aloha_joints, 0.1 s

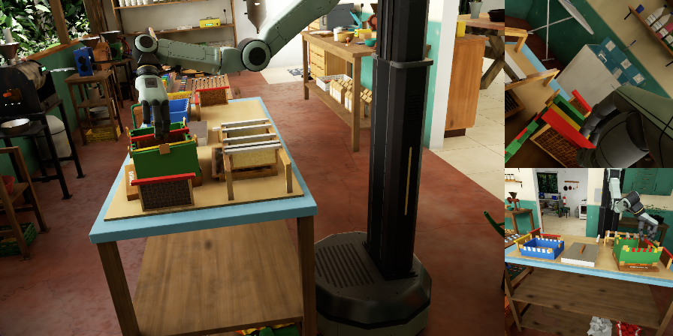R joints -10 50 57 41 -98 -86, 720 257 1038, 11 9 -99, -22 97 6, 13, tips 19 39 148, 31 71 150, 8 70 150, -14 52 67. Torso joints 722. Base. Camera 537 1425 1403, -6 -91 -40, -99 10 -8
[-0.182, 0.865, 0.987, 0.719, -1.711, -1.495, 0.11, 0.019, 0.039, 0.148, 0.031, 0.071, 0.150, 0.008, 0.070, 0.150, -0.014, 0.052, 0.067, 0.722, 0.000, 0.000, 0.000]

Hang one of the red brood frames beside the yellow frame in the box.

[-0.170, 0.851, 0.974, 0.755, -1.688, -1.519, 0.00, 0.020, 0.055, 0.143, 0.029, 0.063, 0.147, 0.008, 0.062, 0.147, -0.014, 0.051, 0.068, 0.722, 0.000, 0.000, 0.000]
